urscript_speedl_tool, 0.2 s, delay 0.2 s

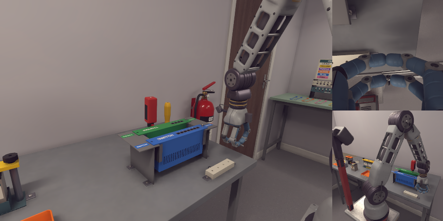R 275 303 641, 9 99 7, 77 -11 63, 0, tips 19 -8 131, 18 4 130, -18 11 131, -18 -10 131. Base. Camera 377, 1 27 96, 100 -3 0

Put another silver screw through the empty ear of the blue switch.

speedl(in_tool([0.008, -0.080, -0.126, -0.35, -0.22, -1.55]), a=5)
rq_move(255)
set_thumb([0.000, 0.000, 0.000])
set_index([0.000, 0.000, 0.000])
set_middle([0.000, 0.000, 0.000])
set_ring([0.000, 0.000, 0.000])
set_base([0.000, 0.000, 0.00])
